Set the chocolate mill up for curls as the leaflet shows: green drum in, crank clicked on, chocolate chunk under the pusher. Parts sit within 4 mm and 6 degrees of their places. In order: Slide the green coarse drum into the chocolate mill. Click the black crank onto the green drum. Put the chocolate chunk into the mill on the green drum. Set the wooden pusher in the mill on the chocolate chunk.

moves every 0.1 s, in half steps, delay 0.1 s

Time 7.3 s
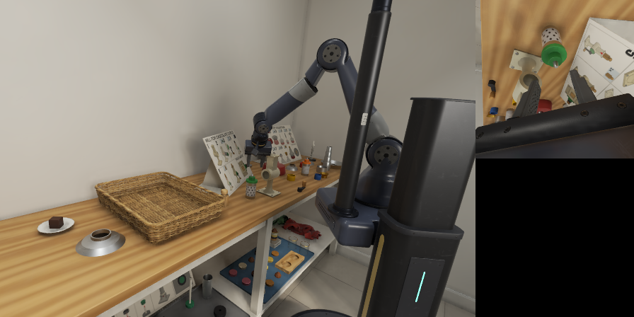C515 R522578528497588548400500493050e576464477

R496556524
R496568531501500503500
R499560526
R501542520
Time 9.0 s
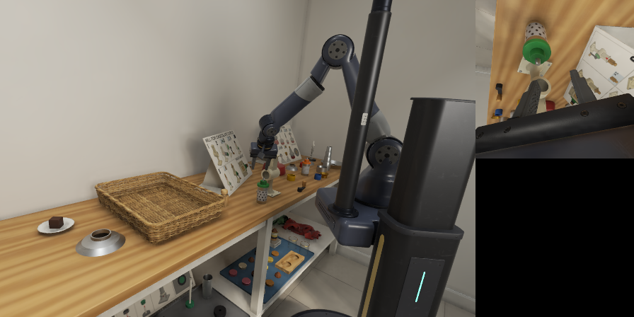C515 R529578520495587549400498493050e579462474

R532520481
R510554517
R499570533
R499568533
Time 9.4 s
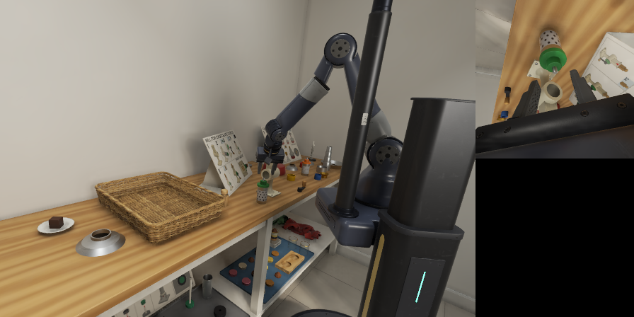C515 R534585519496587549400499493050e580461472

R500552524
R502536518
R502518508
hold
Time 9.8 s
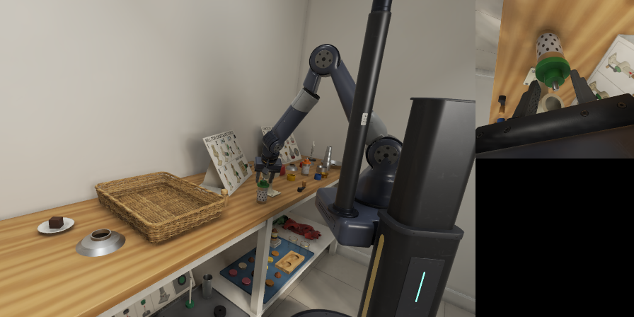C515 R534596524496587549400499493050e571469479

hold
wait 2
R502498501500500500460
R502498501500500500460
R502498501500500500460
